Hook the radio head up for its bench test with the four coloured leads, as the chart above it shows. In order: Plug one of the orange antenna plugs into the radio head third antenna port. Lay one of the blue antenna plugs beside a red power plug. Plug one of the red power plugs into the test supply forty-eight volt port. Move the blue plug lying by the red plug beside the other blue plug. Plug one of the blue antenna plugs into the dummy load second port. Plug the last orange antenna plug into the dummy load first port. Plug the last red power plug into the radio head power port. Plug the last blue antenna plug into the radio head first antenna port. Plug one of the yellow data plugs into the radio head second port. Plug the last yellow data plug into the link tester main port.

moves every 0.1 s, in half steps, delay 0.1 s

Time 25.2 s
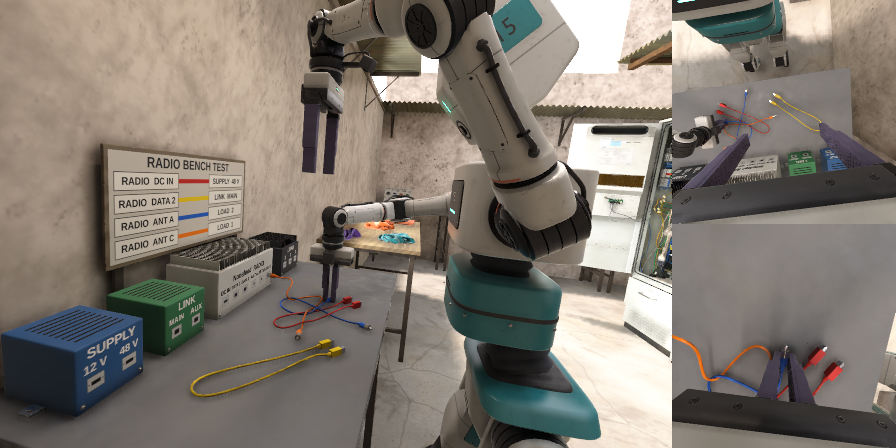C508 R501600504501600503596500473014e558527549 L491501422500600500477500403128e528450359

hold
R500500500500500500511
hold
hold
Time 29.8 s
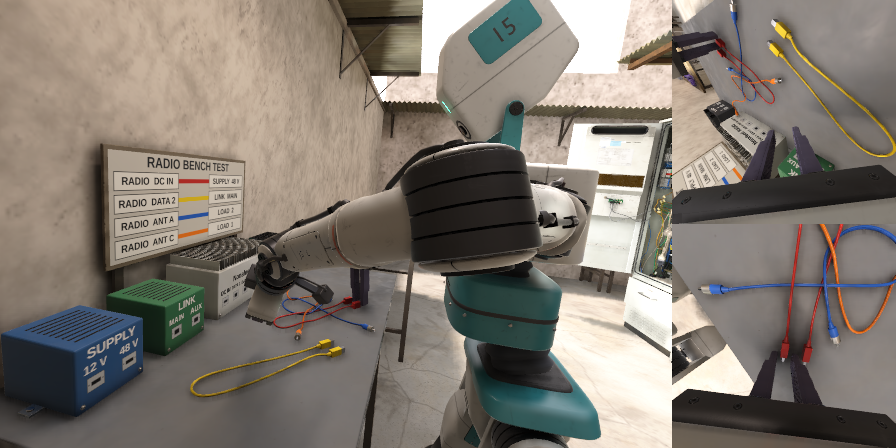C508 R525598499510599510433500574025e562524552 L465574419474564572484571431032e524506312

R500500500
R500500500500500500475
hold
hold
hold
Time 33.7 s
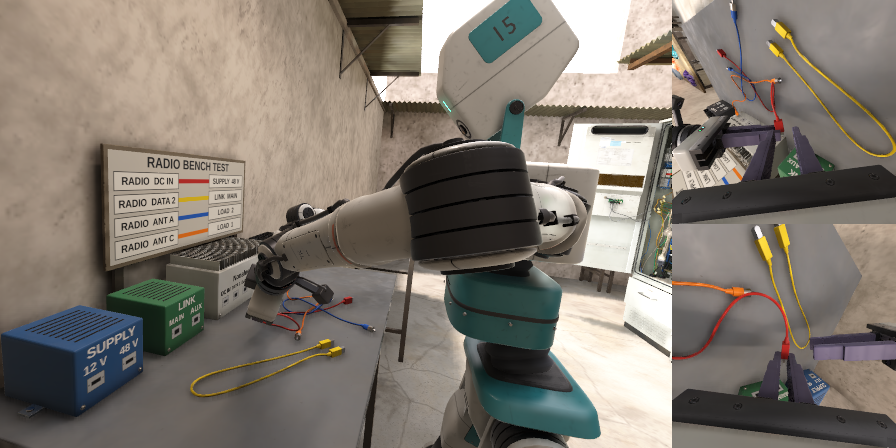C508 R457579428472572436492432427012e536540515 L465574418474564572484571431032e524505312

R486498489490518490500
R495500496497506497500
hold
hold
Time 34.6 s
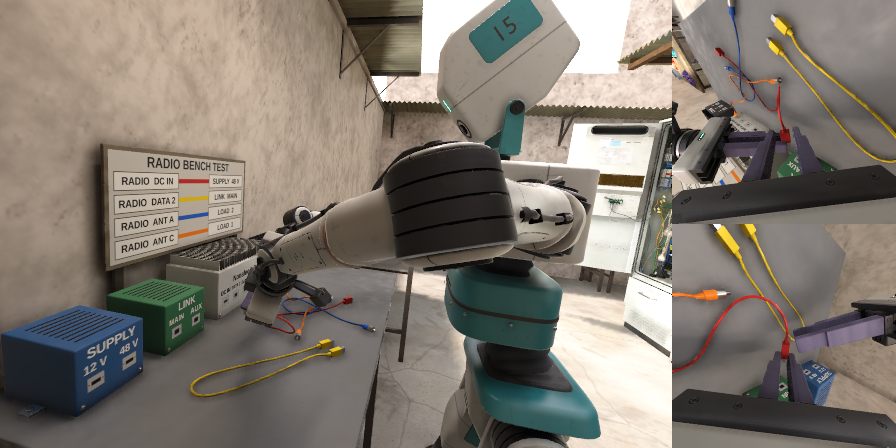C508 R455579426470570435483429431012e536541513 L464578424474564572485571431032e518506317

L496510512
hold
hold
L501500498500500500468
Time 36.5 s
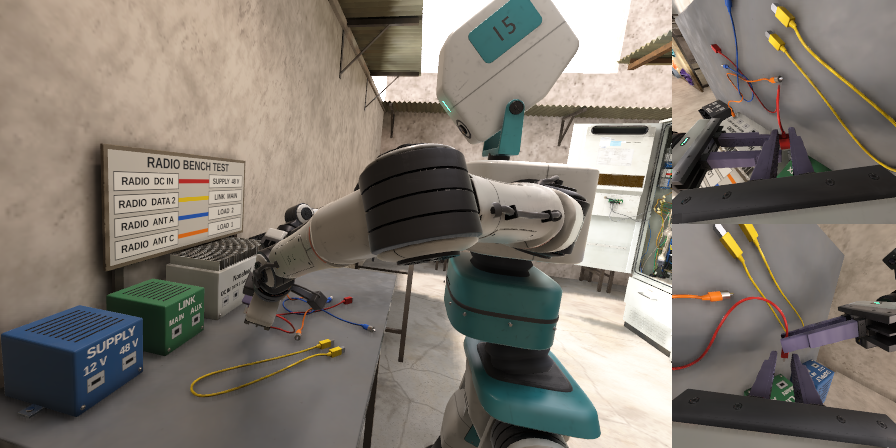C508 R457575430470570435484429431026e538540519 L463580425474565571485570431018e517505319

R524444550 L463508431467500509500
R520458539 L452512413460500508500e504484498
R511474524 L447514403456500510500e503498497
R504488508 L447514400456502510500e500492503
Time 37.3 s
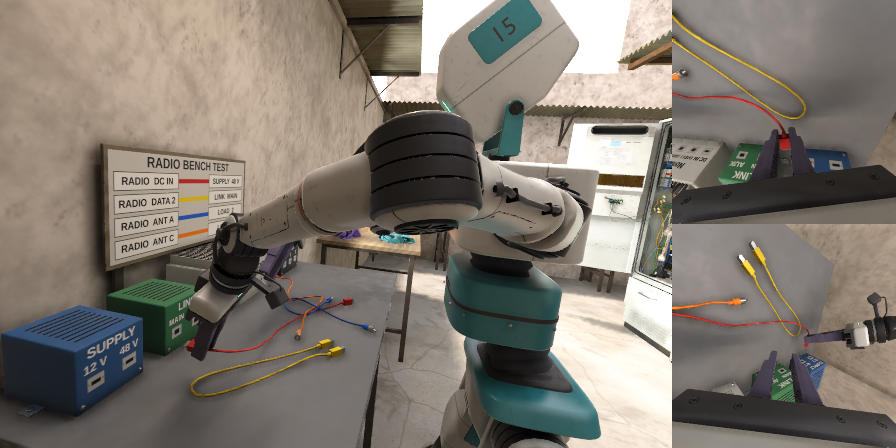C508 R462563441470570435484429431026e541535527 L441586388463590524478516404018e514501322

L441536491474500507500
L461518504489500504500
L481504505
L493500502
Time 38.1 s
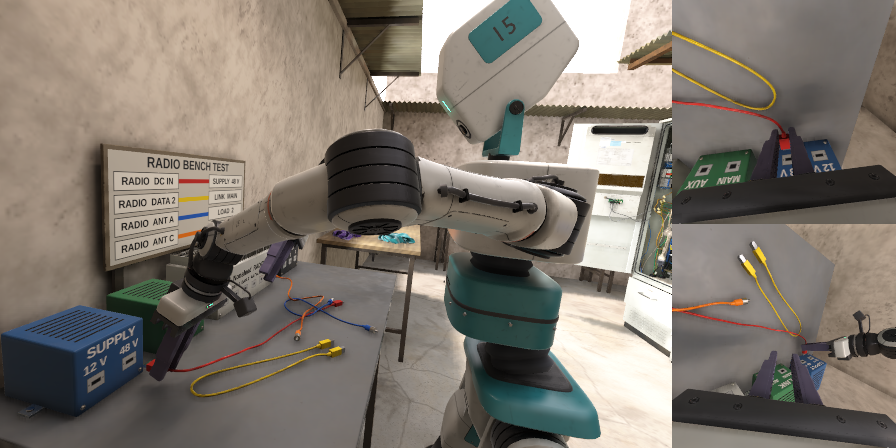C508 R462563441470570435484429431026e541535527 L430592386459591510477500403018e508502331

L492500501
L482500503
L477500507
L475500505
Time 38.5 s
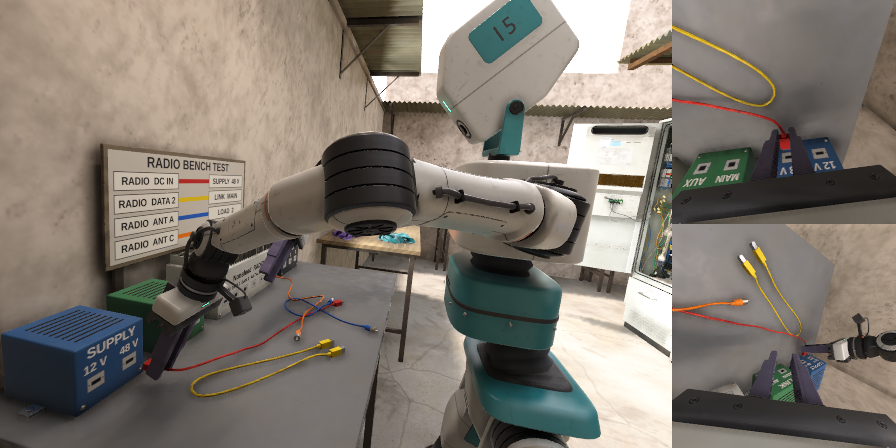C508 R462563441470570435484429431026e541535527 L427592387460591510477501403018e507503333

L477498502
L484500500
L487500500
L487500503
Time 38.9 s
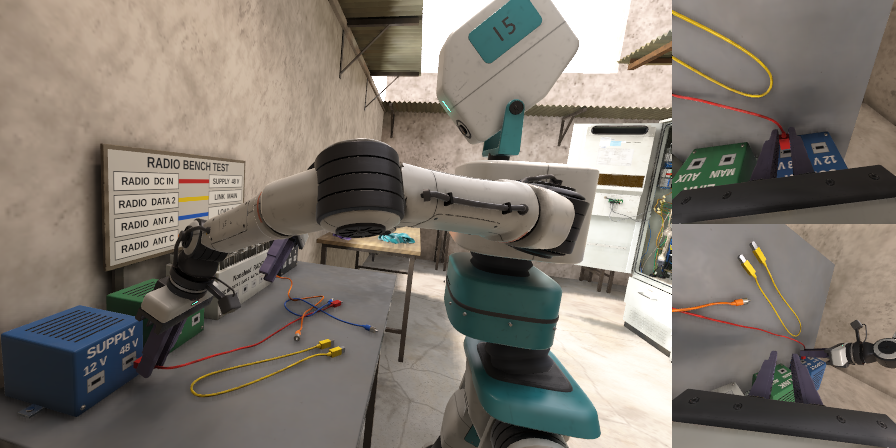C508 R462563441470570435484429431026e541535527 L423592387459591510477501403018e505504336

L487498503
L489500501
L486500501499500502500
L480500502
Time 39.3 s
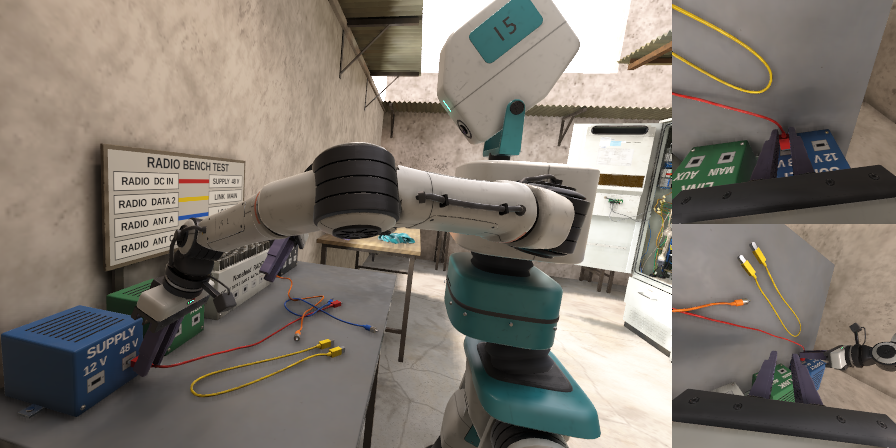C508 R463563441470570435484429431026e541535527 L422592388460591510476500403018e504505338

L476500504
L471500504
L467500506
L461500507
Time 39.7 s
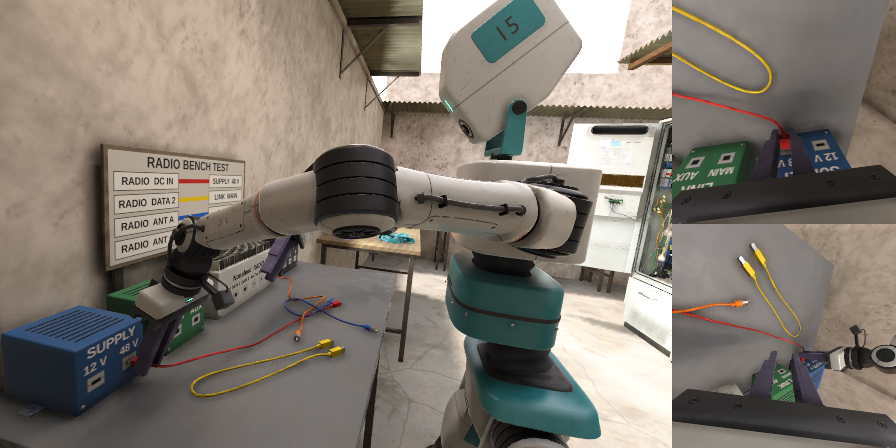C508 R463563440470570435484429431026e541535527 L422592388462592509476500403018e504506339

hold
hold
hold
hold
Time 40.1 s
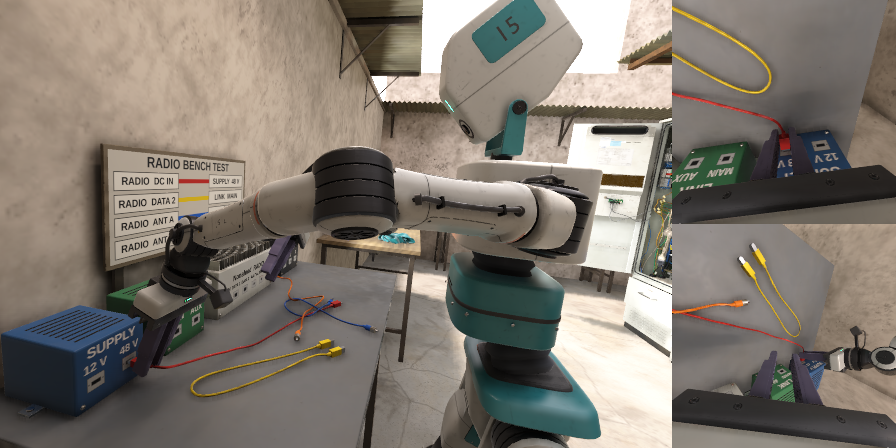C508 R463563440470570435484429431026e541535527 L422592388463593509476500403018e503506340

R494504501 L472498506
L482498503e505488494
L493496502
L503496500
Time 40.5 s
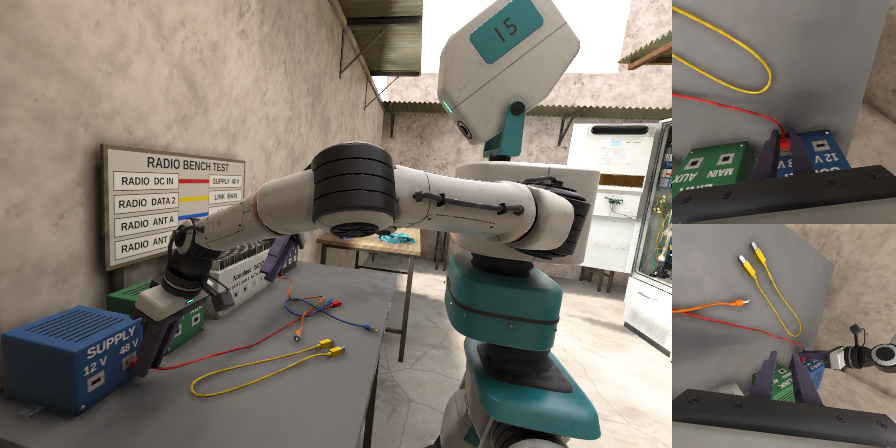C508 R462563441470570435483429431026e541536527 L422592388461591509476500403018e504504338

L513496497
L522498495
L515500497
hold
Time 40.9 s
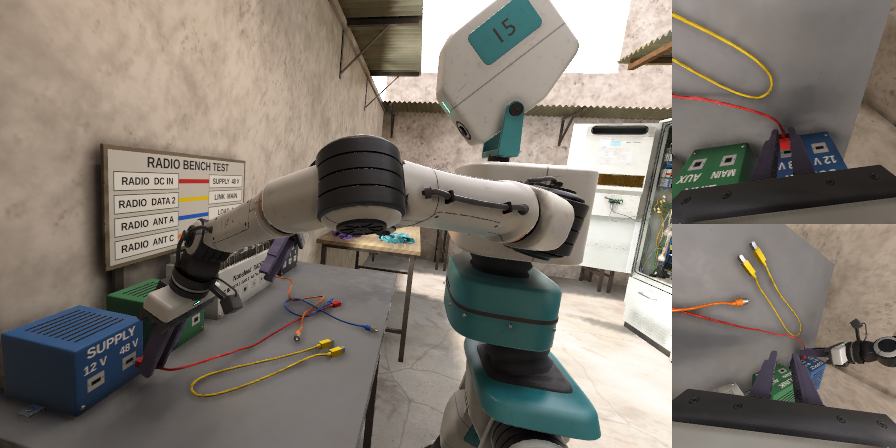C508 R462563441470570435484429431026e541536527 L425592387459591510477500403018e506503335

hold
hold
hold
L494500501
L490500502
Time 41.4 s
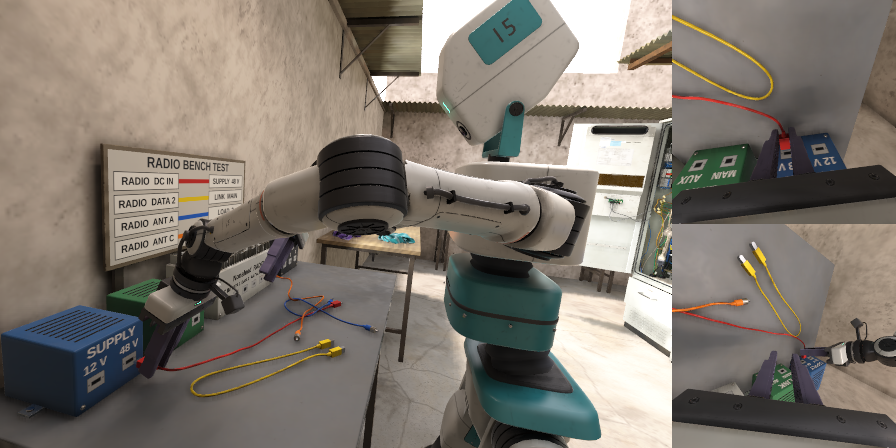C508 R462563441470570435484429431026e541536527 L424592387459591510477500403018e506504335

L490500502
L494500501
L496500499
L496500502
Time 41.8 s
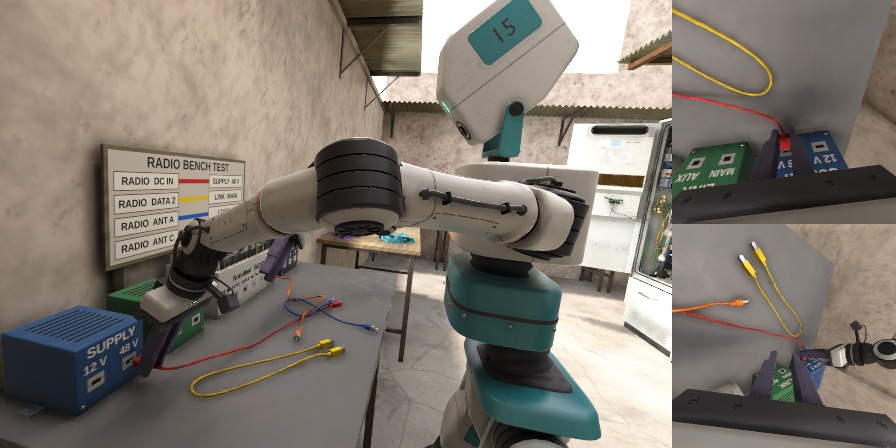C508 R462563441470570435484429431026e541536527 L423592387459591510477500403018e505504337

hold
hold
hold
hold
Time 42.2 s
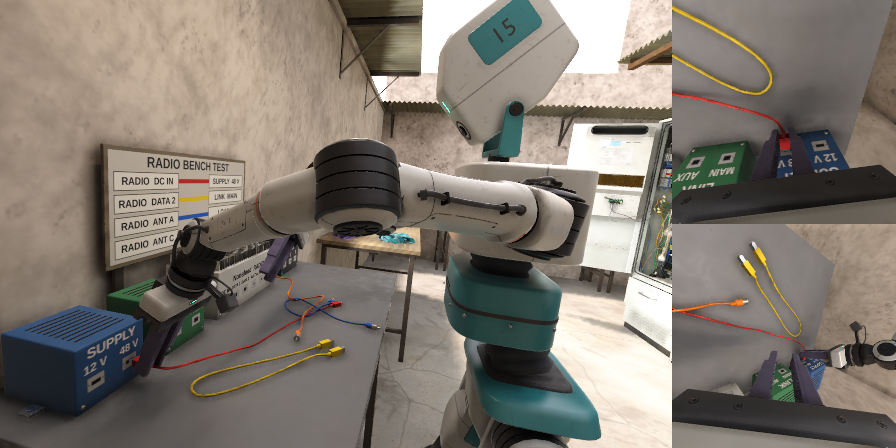C508 R462563441470570435484429431026e541536527 L422592388459591510477500403018e505504337

L498500499
hold
L497500500
L494500501
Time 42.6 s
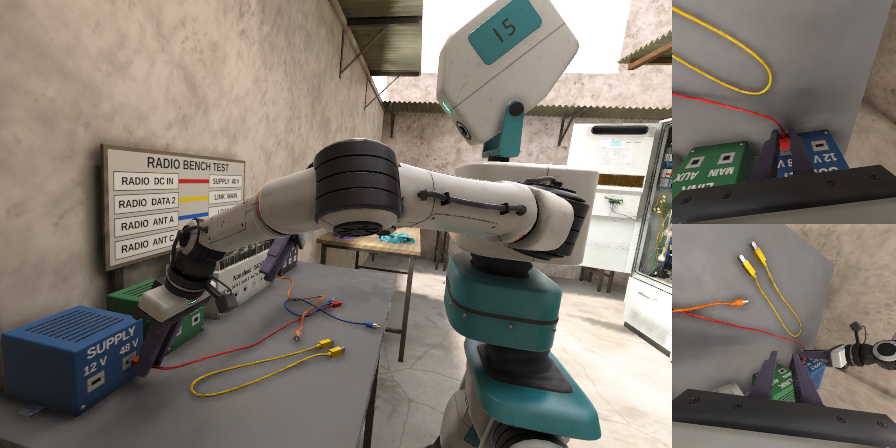C508 R462563441470570435484429431026e541536527 L422592387459591510477500403018e505504337

L493500502
L493500502
L492500501
hold
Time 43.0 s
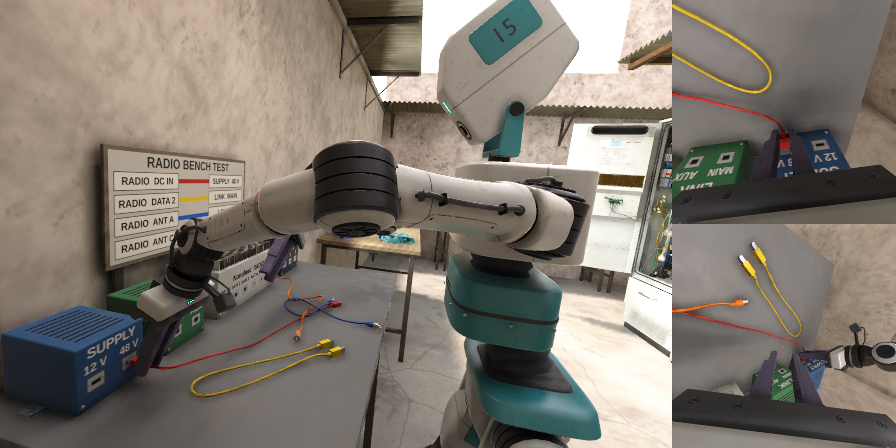C508 R462563441470570435484429431026e541536527 L421592388460591510477500403018e504505338

hold
hold
hold
hold
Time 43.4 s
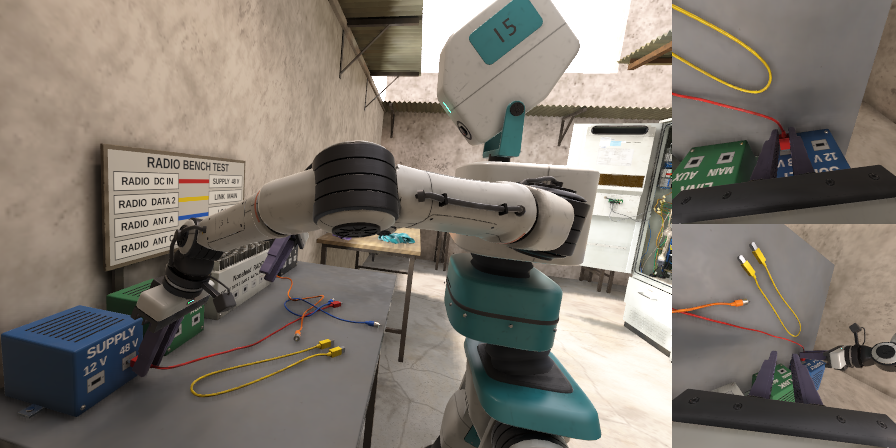C508 R462563441470570435484429431026e541536527 L421592388460591510477500403018e504505338

L490500500
L491498498
L492496501
L492496504
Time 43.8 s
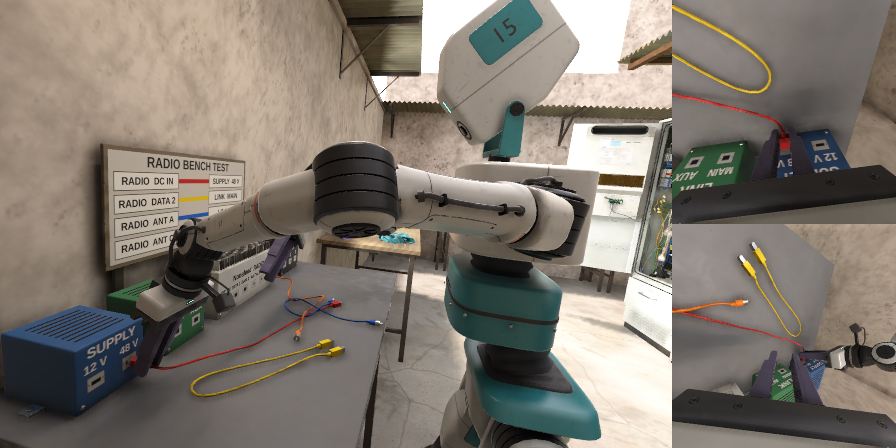C508 R462563441470570435484429431026e541536527 L421592388460591510477500403018e504505338

L493498502
L492496501
hold
L492496501
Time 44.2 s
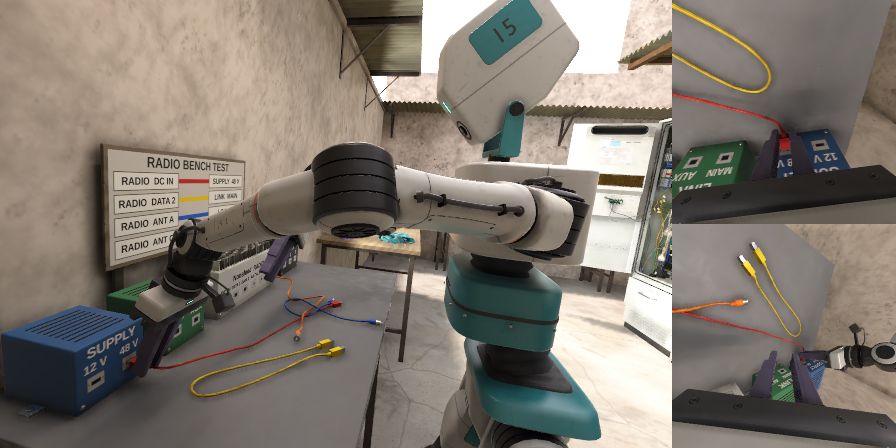C508 R462563441470570435484429431026e541536527 L421592387460591509477500403018e504505338

L490496502
L489496501502500501500
hold
L487498503
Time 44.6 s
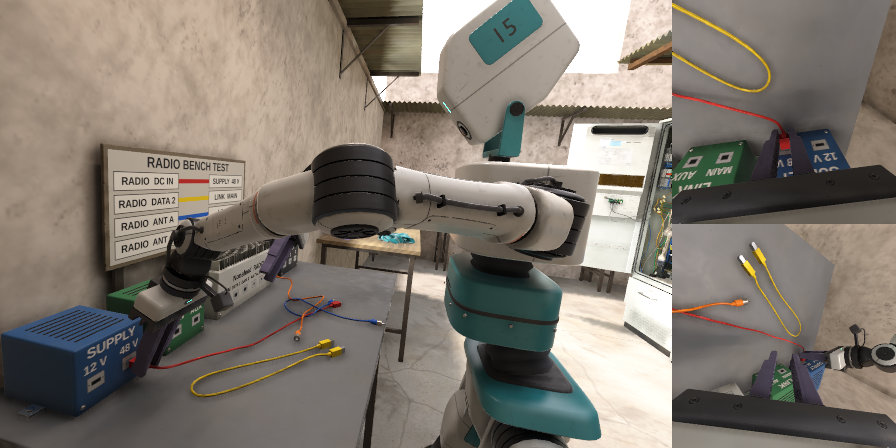C508 R462563441470570435484429431026e541536527 L421592387461592510476500403018e504505339

L487498503502500501500
hold
L486498504500500500500
hold
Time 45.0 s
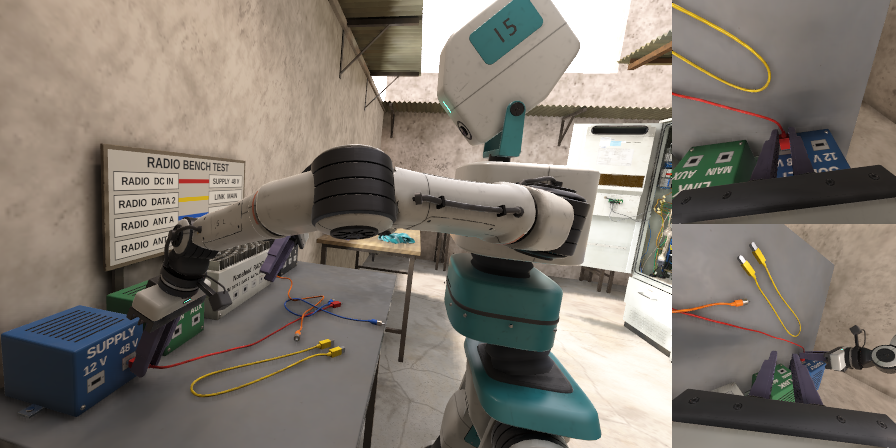C508 R463563441470570435484429431026e541536527 L421592387463592510476501403018e503506339

L489500504
L489500504502502501500
hold
L489500504500500500500
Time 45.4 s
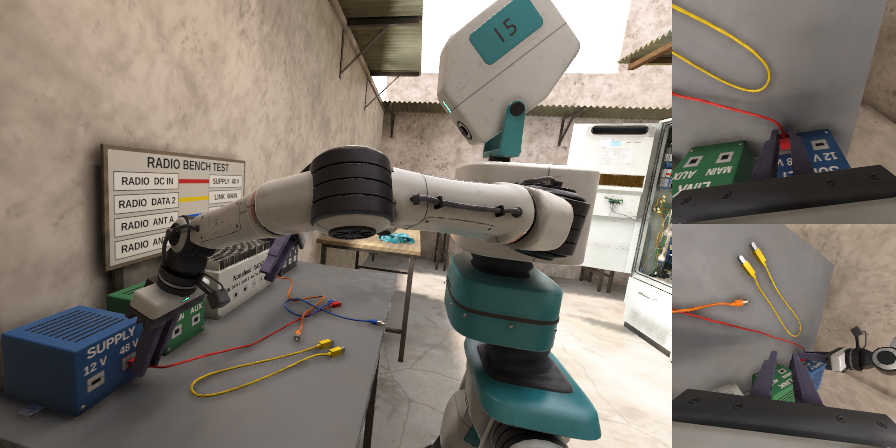C508 R462563441470570435484429431026e541536527 L421592387464593510476501403018e503506340

L492500504
hold
L493500502
hold
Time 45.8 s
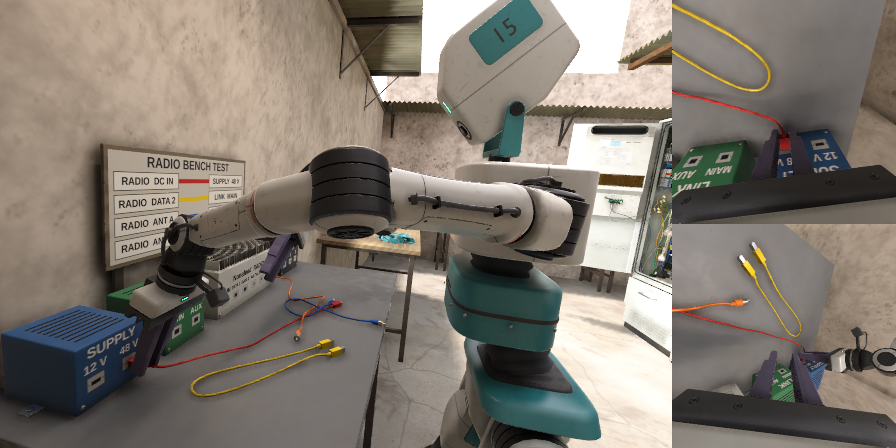C508 R462563441470570435484429431026e541536527 L421592387464593509476501403018e503506340

hold
hold
L493500505
hold
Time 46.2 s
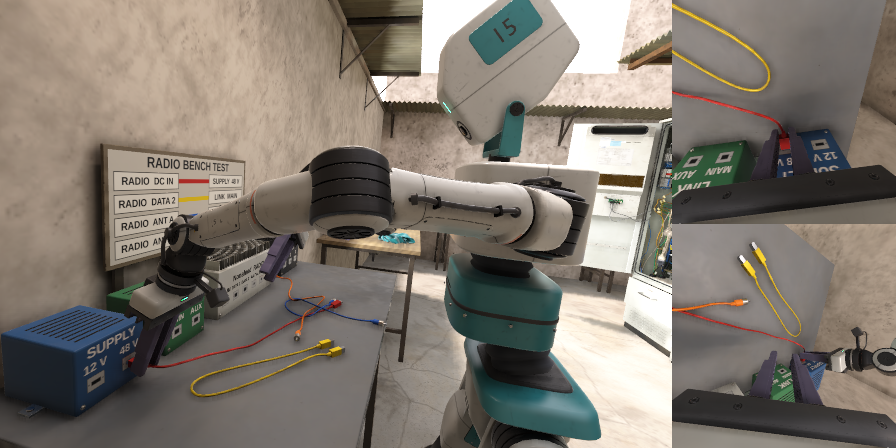C508 R462563441470570435484429431026e541536527 L421592387464593509476501403018e503506340

L493502502
L493500499
L493500502
L493498502
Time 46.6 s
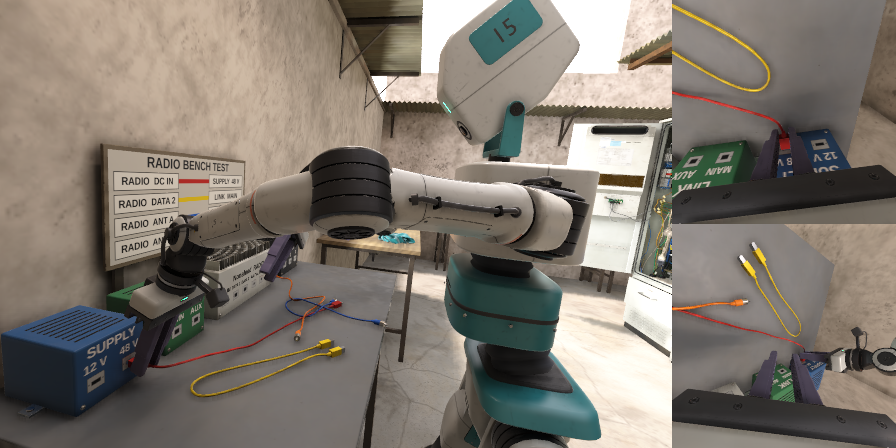C508 R462563441470570435484429431026e541536527 L421592387464593510476501403018e503506340

L492498501
L493496502
L493496505
L493498505
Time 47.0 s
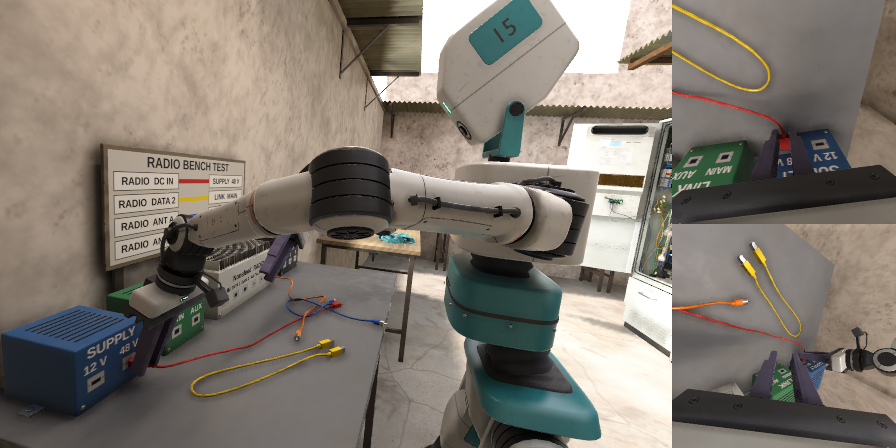C508 R462563441470570435484429431026e541536527 L421592387465593509476501403018e503506340

hold
L492498507
L494498508
L494502508
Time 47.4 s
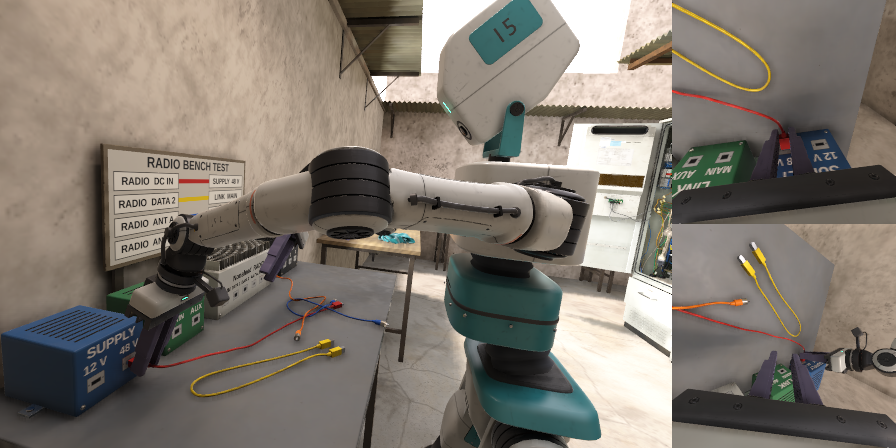C508 R462563441470570435484429431026e541536527 L421592387464593509477500403018e503506340

L493502505
hold
L493504505
L493506505
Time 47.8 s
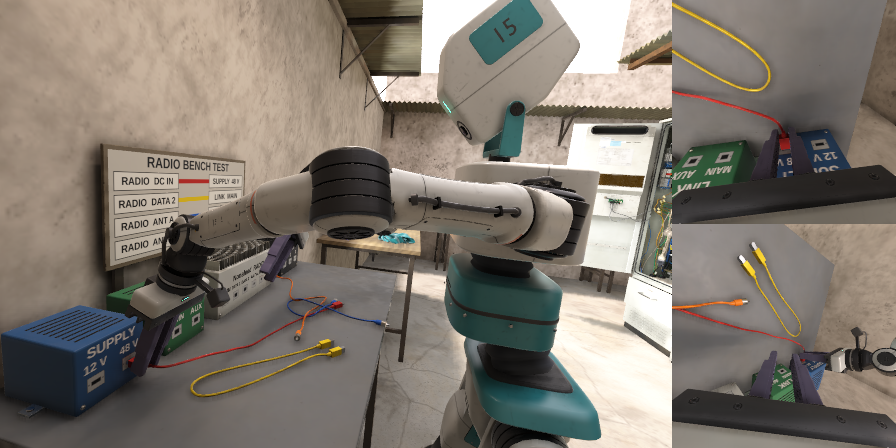C508 R462563441470570435484429431026e541536527 L421592387464593509477500403018e503506340

L493504502
L493504499
hold
L493504499
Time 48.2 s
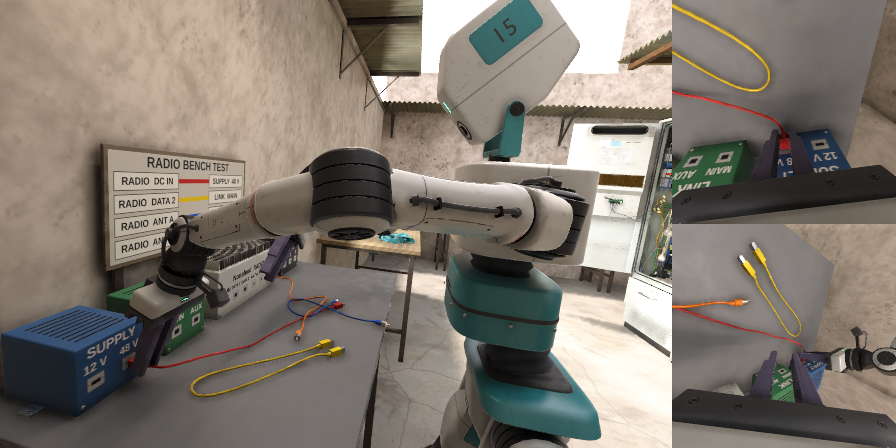C508 R462563441470570435484429431026e541536527 L421592387464593510476501403018e503506340

L494502498
L493500497
hold
L493498497
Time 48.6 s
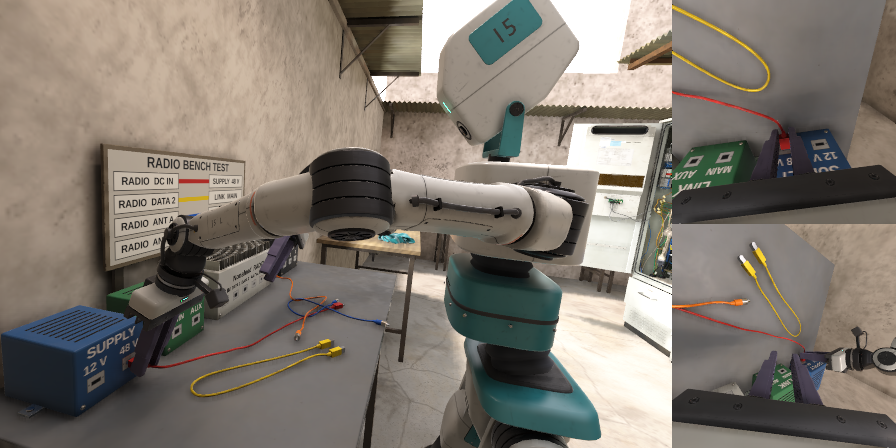C508 R462563441470570435484429431026e541536527 L421592387464593510475501403018e503506340

L493496497
L491494498
L493494499
L492492501
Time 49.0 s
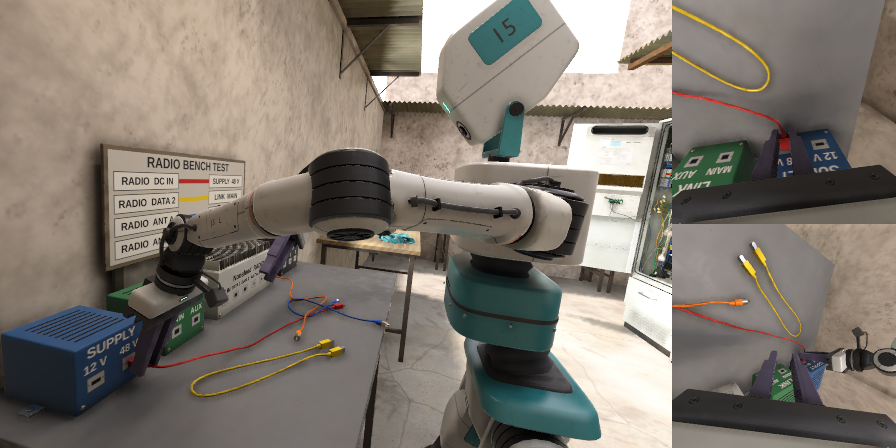C508 R462563441470570435484429431026e541536527 L421592387465593510476501403018e503506340

hold
L492492504
L491490505
L492492507
L491492508
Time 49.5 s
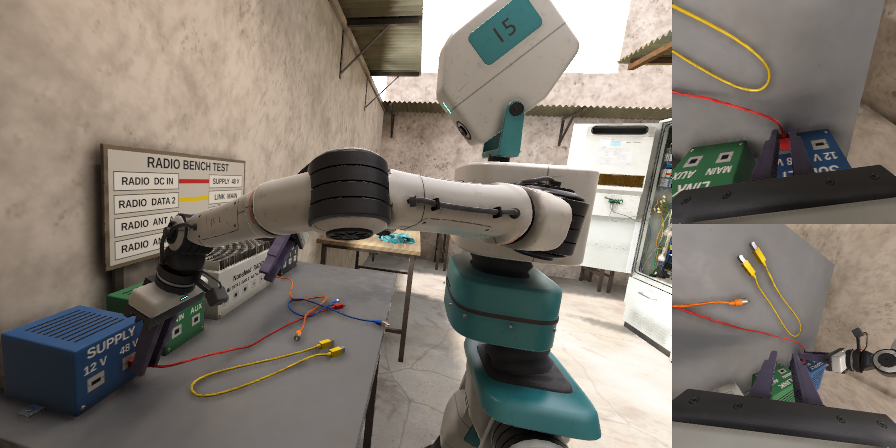C508 R462563441470570435484429431026e541536527 L421592387465593509476500403018e503506341

L492494509
L491494511
L493496512
L493498512
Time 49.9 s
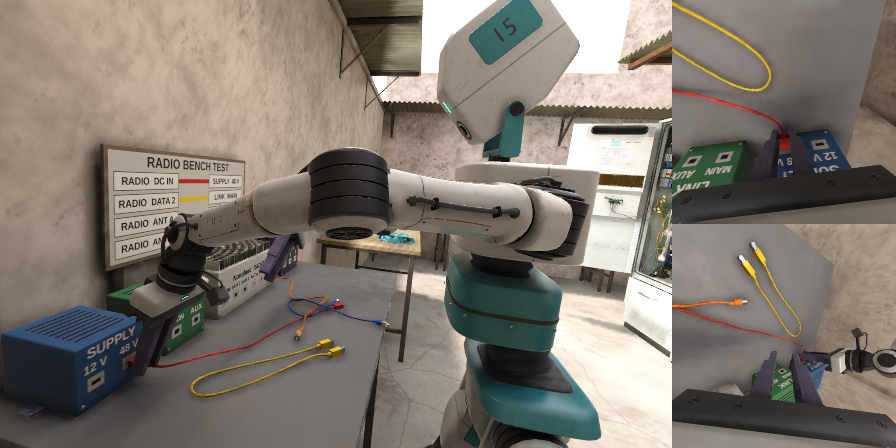C508 R462563440470570435484429431026e541536527 L421592388465593508477500403018e503506341

L493500512
L493502512
hold
L496506512
